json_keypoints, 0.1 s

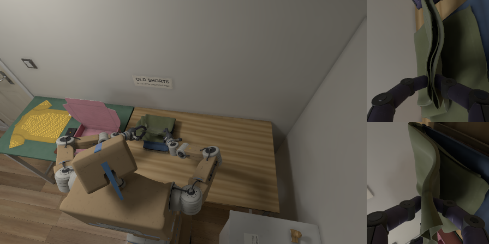R 543 -5 942, 74 50 -46, -55 4 -84, 2, tips 0 -12 144, 0 7 143. L 537 134 956, 71 -51 -49, -55 5 -83, 1, tips 0 13 144, 0 -5 142. Base. Camera -215 -335 2144, 58 14 -80, 18 -98 -5
{"right": {"points": [455.0, -64.2, 996.7, 549.4, -5.0, 950.8, 537.3, -4.2, 932.3], "thumb": [0.0, -11.9, 143.7], "index": [0.0, 6.8, 143.0]}, "left": {"points": [451.7, 194.6, 1015.4, 530.8, 134.4, 947.3, 542.5, 133.4, 965.1], "thumb": [0.0, 12.7, 143.8], "index": [0.0, -5.2, 142.2]}, "base": [0.0, 0.0, 0.000]}

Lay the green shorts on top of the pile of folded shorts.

{"right": {"points": [443.5, -64.9, 981.9, 538.1, -4.8, 937.9, 527.7, -4.2, 920.9], "thumb": [0.0, 13.7, 128.8], "index": [0.0, -27.4, 119.8]}, "left": {"points": [437.8, 194.7, 998.0, 519.7, 134.4, 933.5, 530.2, 133.8, 950.5], "thumb": [0.0, -13.1, 128.9], "index": [0.0, 26.8, 120.0]}}
